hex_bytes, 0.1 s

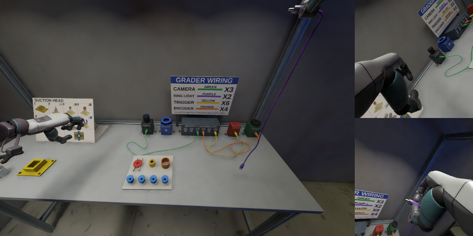R 299 -42 370, 16 89 43, 48 -46 75, 0, tips 24 42 133, 27 69 135, 9 56 79. L -499 392 431, -1 92 40, -46 35 -81, 16, tips 24 -32 134, 26 -84 135, 9 -54 93. Base. Camera 1494, 0 57 82, 100 0 0

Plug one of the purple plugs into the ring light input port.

800800800800800800FFF800800800800800800800800800800800800800800800DB8800800800800800800800800800800800800
